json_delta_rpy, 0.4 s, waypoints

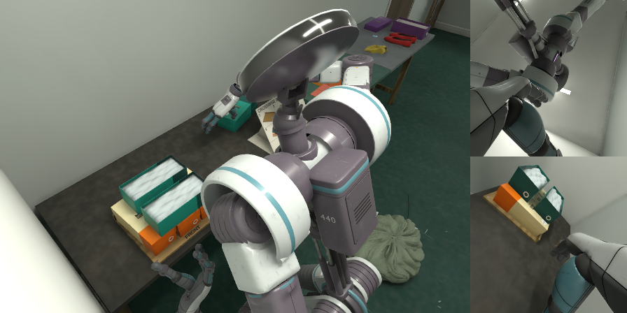R 672 -301 176, 30 -4 -95, 13 99 -1, 119, tips 21 -20 148, 30 136 149, 6 137 151. L 215 306 305, 56 15 82, 60 61 -52, 119, tips 21 14 152, 30 -130 154, 6 -130 154. Base. Camera -184 508 1100, 49 -52 -70, -73 -69 0

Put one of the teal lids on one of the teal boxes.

{"right": {"position": {"x": 52.7, "y": -104.3, "z": -25.9}, "rotation": {"roll": 3.1, "pitch": 3.5, "yaw": -26.4}, "thumb": {"thumb_x": -0.2, "thumb_y": -0.2, "thumb_z": -0.1}, "index": {"index_x": 0.5, "index_y": 0.6, "index_z": 0.2}, "middle": {"middle_x": -0.2, "middle_y": -0.5, "middle_z": -0.5}}, "left": {"position": {"x": 0.2, "y": 0.0, "z": -0.2}, "rotation": {"roll": -0.4, "pitch": 0.2, "yaw": -0.1}, "thumb": {"thumb_x": -0.1, "thumb_y": -0.2, "thumb_z": 0.0}, "index": {"index_x": 0.0, "index_y": 0.2, "index_z": 0.1}, "middle": {"middle_x": 0.0, "middle_y": 0.2, "middle_z": 0.0}}, "base": {"forward": 0.7, "left": 0.5, "turn_left": 0.0}}
